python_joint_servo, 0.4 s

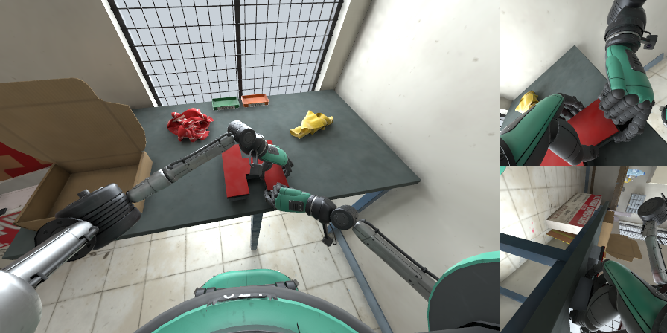R joints -18 41 -15 124 66 -26 -113, 405 -124 15, 85 11 -51, -13 99 0, 38, tips 15 12 124, 15 86 125, 6 44 64, -10 41 57, -21 41 52. L joints 54 13 -64 86 64 -64 -27, 450 -114 41, 0 0 -100, -11 99 0, 66, tips 15 -8 125, 21 -90 125, 4 -90 125, -12 -90 122, -28 -85 109. Torso joints 256. Base. Head -4 46. Camera 127 -6 521, 61 -5 -79, -7 -100 1
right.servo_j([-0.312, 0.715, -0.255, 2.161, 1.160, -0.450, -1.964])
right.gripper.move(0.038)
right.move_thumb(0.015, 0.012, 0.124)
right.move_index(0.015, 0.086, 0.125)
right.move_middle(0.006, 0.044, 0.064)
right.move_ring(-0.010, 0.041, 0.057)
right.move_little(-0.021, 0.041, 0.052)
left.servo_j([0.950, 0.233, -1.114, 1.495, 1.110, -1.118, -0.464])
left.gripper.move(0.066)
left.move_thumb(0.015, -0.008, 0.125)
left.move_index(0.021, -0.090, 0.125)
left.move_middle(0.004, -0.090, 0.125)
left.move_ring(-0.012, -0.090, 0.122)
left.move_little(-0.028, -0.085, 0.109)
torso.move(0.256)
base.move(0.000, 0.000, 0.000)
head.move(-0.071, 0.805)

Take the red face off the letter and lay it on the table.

right.servo_j([-0.307, 0.715, -0.260, 2.156, 1.168, -0.449, -1.970])
right.gripper.move(0.023)
right.move_thumb(0.020, 0.060, 0.108)
right.move_index(0.021, 0.034, 0.107)
right.move_middle(0.006, 0.045, 0.063)
right.move_ring(-0.010, 0.042, 0.056)
right.move_little(-0.021, 0.042, 0.051)
left.servo_j([0.960, 0.236, -1.106, 1.514, 1.112, -1.134, -0.447])
left.gripper.move(0.052)
left.move_thumb(0.019, -0.059, 0.109)
left.move_index(0.021, -0.060, 0.122)
left.move_middle(0.004, -0.074, 0.123)
left.move_ring(-0.013, -0.085, 0.122)
